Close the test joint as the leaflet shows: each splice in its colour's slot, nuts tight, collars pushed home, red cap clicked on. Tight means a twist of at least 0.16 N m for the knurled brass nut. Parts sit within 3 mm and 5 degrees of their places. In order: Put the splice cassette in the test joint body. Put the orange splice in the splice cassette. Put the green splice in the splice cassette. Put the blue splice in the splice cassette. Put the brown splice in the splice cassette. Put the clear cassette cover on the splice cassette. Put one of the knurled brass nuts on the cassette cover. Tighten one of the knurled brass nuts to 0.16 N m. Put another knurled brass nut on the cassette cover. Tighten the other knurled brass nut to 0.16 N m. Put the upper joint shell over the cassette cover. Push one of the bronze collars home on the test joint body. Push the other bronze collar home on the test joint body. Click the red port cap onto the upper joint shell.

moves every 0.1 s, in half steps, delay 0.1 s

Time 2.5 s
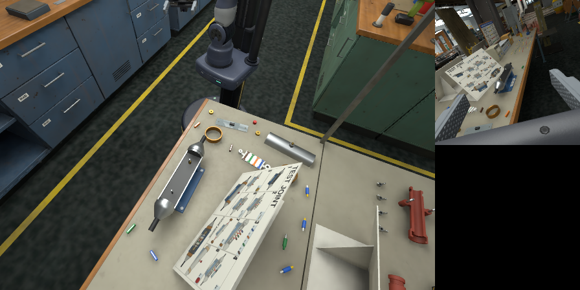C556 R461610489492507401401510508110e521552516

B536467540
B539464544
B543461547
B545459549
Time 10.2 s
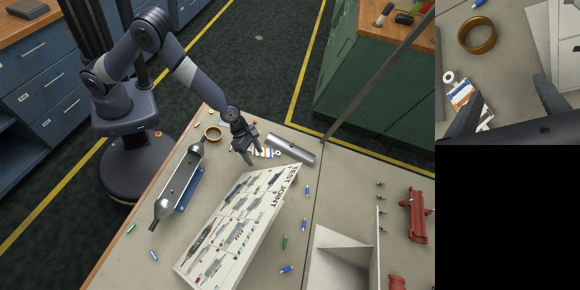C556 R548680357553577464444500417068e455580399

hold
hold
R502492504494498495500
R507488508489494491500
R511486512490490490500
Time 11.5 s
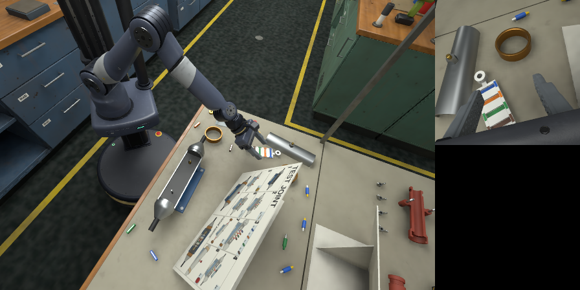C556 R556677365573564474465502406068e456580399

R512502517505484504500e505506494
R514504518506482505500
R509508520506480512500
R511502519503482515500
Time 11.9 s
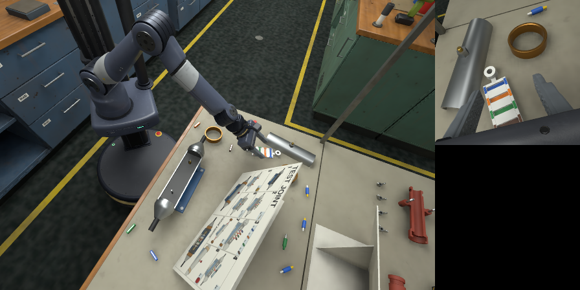C556 R559678368575565484476504403068e457582398

R506518518501486518500
R506516515499488514500
R504512511497492513500
R501508506497496510500
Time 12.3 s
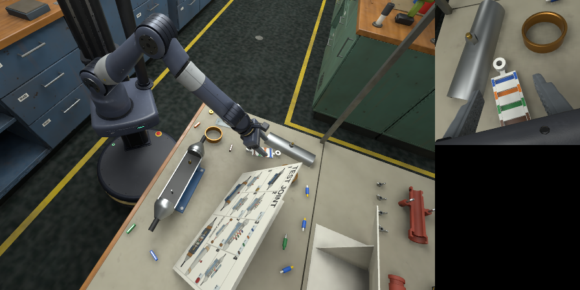C556 R561681372568573492486502401068e459585398

R500502503
hold
hold
R502522504499498502500
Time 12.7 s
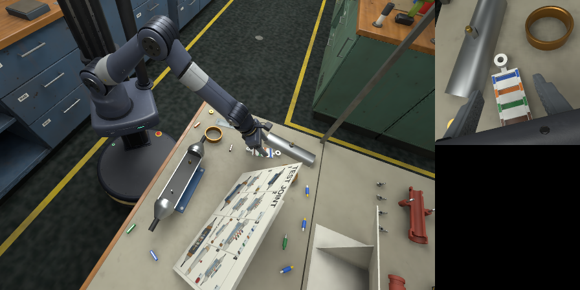C556 R561682373565575492487500401068e460585398

R504544508
R505548507498498499500
R500536503
R497518500
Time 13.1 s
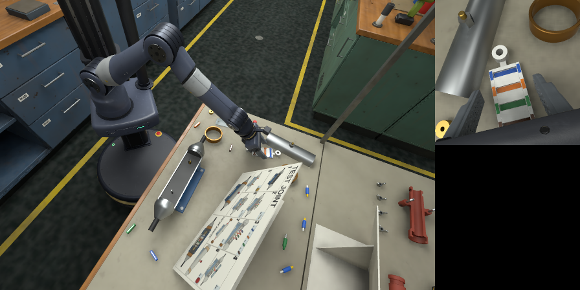C556 R562691374565575492489499401068e464590397

R497504500
hold
R497498500500500500478
hold
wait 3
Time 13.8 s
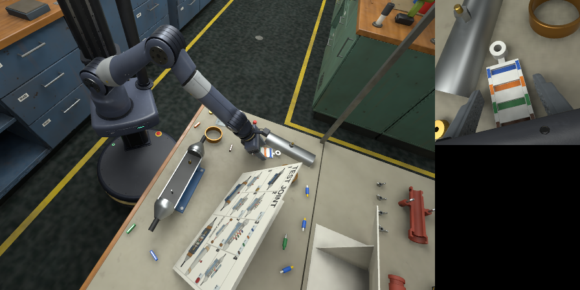C556 R562692374565576492489499401064e464591397

hold
hold
hold
R499498502500500500497
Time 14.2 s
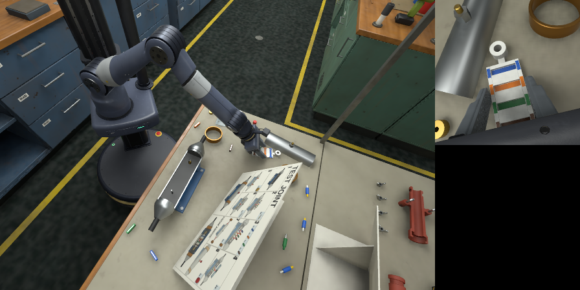C556 R562692374565576492489499401048e464591397

hold
R497496500
R497490500
R498480499
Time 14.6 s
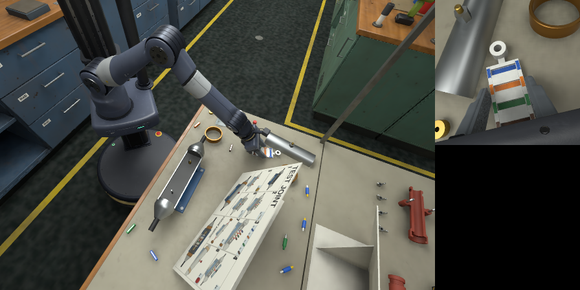C556 R562691374565576492489499401048e464590397

R498468499
R497458500
R497460500
R497470500
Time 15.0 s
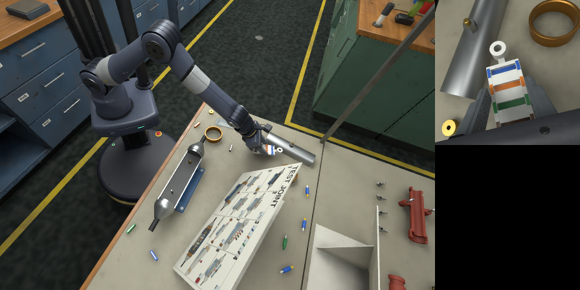C556 R562684374565576492489499401048e461587398

R497482500
hold
hold
hold
hold
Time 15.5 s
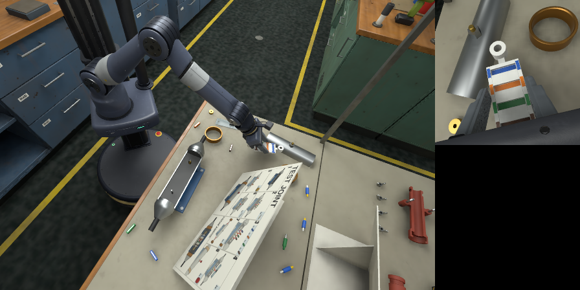C556 R562682374565576492489499401048e460585399

R484484495498492503500
R466472488494484508500
R449462480492476514500
R439462477492470517500
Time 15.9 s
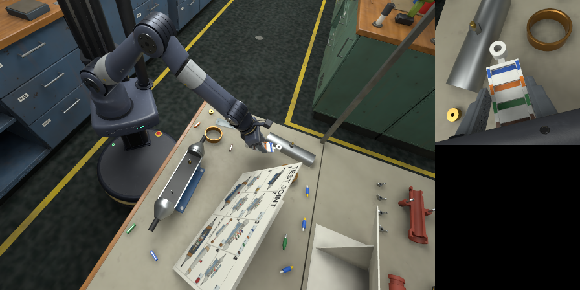C556 R556677371561579496500495400048e456581397

R434462473493468515500
R430464473493468515500
R428468471494466513500
R424472470496466512500
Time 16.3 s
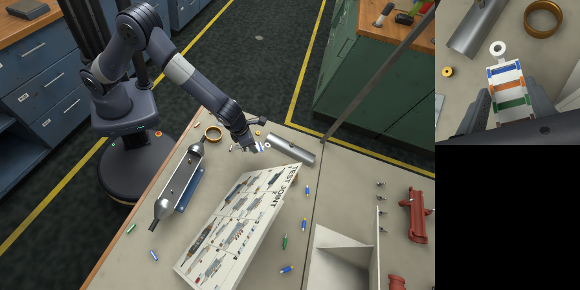C556 R541670365552585506525491404048e447574393

R424476470498466512500
R421476468500464510500
R421480468503464510500
R420484469504464508500
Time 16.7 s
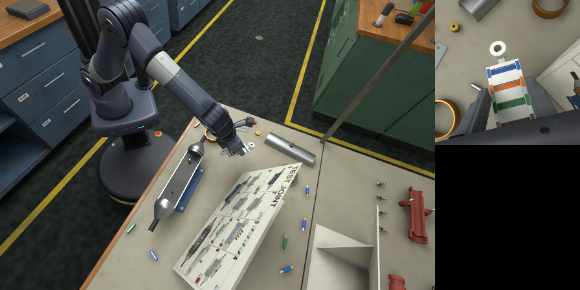C556 R525665358542589518550494414048e439571389

R420486469506464505500
R417488470509464502500
R417490470510466500500
R418494468511466499500
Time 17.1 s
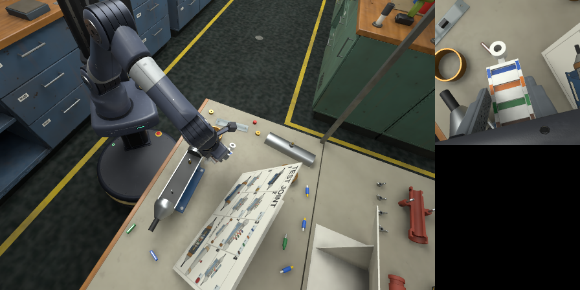C556 R508663351534588533571499430048e433570382

R420496469514466496500
R420498469516468492500
R423502472517470491500
R429504474516472490500
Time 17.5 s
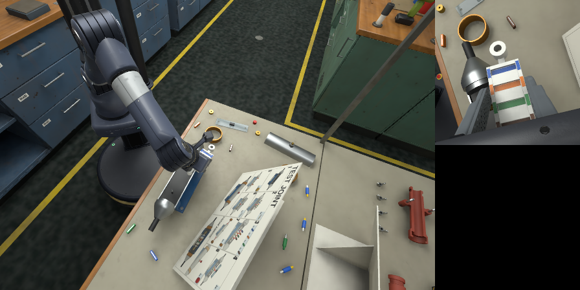C556 R491662344528582550586502449048e429574373

R442504480516478490500
R458502485512484492500
R478502493
R491500498501496498500
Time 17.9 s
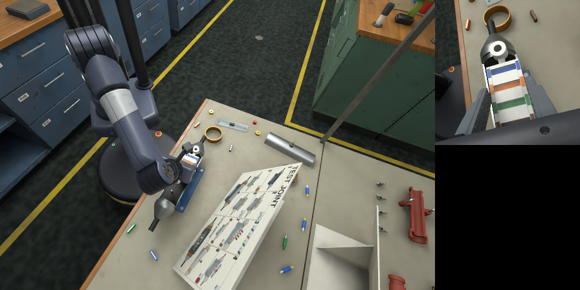C556 R482664340526575560592500460048e426577367

hold
hold
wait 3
R499500504
hold
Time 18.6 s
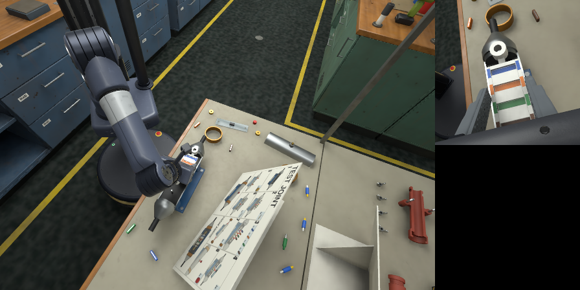C556 R482664340526575561592500461048e427578367

R499498502
hold
hold
R477500487503500500500
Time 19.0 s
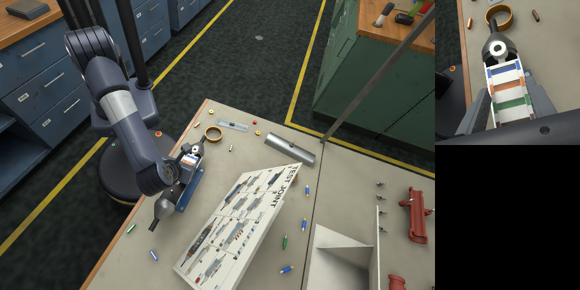C556 R482664341526575561592500461048e427578367

R460502476
R463506476504500498500
R476508486
R487508494
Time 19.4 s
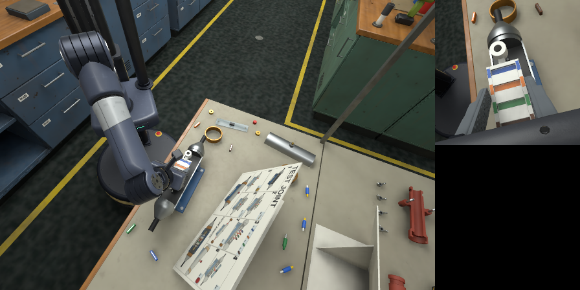C556 R475665336526573563592500461048e424580363

hold
hold
hold
R508500496
R519502492
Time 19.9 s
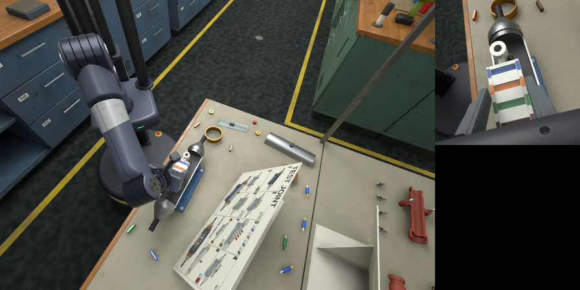C556 R476666335526573563592500461048e424580362

R517504495
R504504501
R496502502498502499500
hold
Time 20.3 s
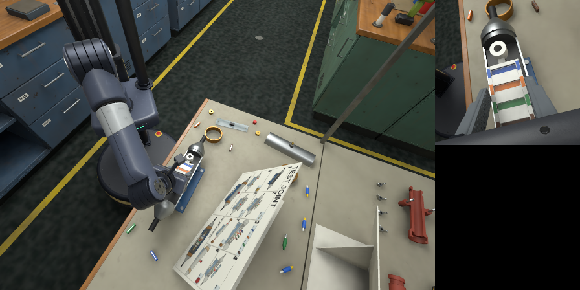C556 R478667335527574562592500461048e425582362

R497500500
R498502499
R498502499
hold
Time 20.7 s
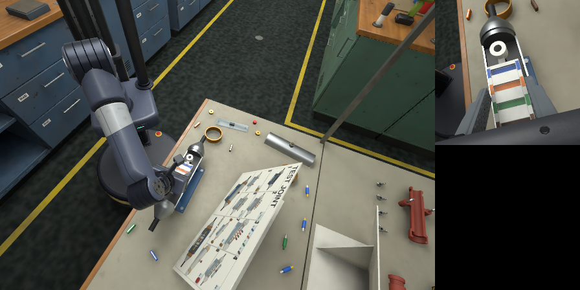C556 R478668334527574562592500460048e425582361

R500500500
R500500503
R499500502
R499500502
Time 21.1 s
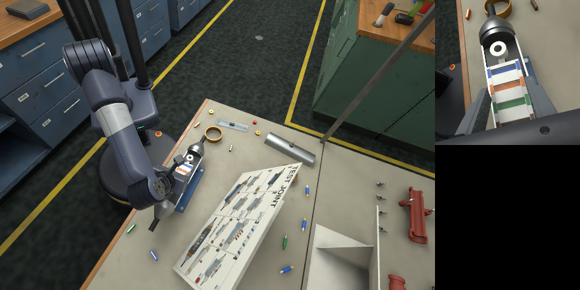C556 R478668334527574562592500460048e426582361

hold
hold
hold
R497508500499498502500
R497516500496498502500
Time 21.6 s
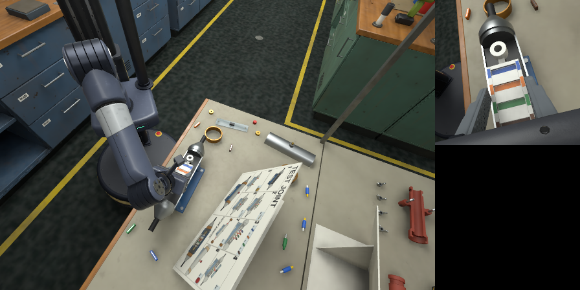C556 R478669334526574562592500461048e426582361

R499518502
R499516502497500500500
R499514502
R499510502
